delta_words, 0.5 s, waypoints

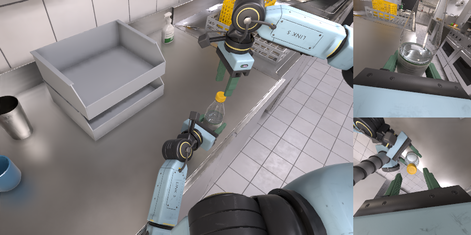R 178 413 495, 0 100 0, -25 0 97, 56. L 192 591 506, 65 18 74, 75 -1 -66, 61. Camera 698, 7 75 65, 100 -10 0

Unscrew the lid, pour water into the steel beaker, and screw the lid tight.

R right 3 down 30 near 2 tipaway 0 close 10 L up 1 tipaway 0 close 4
